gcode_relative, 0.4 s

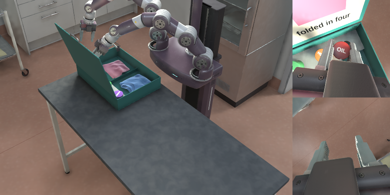R 386 -522 127, 20 -9 -98, 89 -40 22, 60. L 489 -277 158, 56 -35 -75, -53 -85 0, 33. Base. Camera 1283 1208 1317, -47 -58 -66, -78 63 0

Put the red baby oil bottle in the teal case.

T2 G91 G1 X10.3 Y-36.5 Z-48.1 A0.0 B0.0 C3.8 S23.3
